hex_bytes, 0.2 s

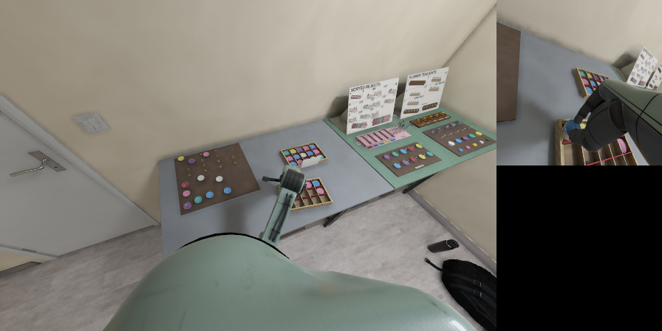R 178 707 435, 0 100 2, 35 -2 93, 5, tips 19 39 149, 22 73 150, 8 54 76, -14 51 68. Base. Head -20 52. Camera 1635, 0 79 62, 100 0 0

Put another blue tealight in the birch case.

5CB8A48067FD7F585DFEA800800800800800800800800800800800800800800800800800
